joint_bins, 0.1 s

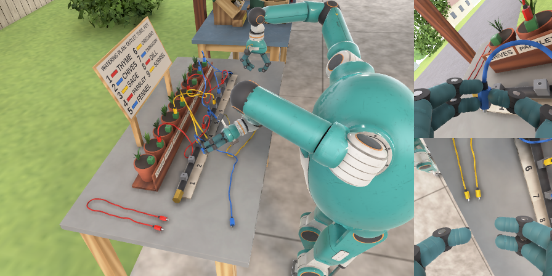R joints 51 103 -29 112 107 -93 50, 370 -423 225, 1 1 -100, 94 -35 0, 26, tips 0 -22 129, 12 21 131, -12 21 130. L joints 122 3 -119 92 -114 103 21, 501 20 139, 78 56 -29, 29 -72 -63, 6, tips 0 14 130, 12 -8 131, -12 -10 131. Torso joints 470. Base. Camera 198 842 933, 25 -72 -65, -96 -25 -8

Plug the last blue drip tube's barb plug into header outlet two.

128 128 128 128 128 128 128 53 128 128 128 128 128 128 128 128 128 120 121 121 116 113 127 153 0 128 127 127 128 129 128 128 129 127 128 128 128 128
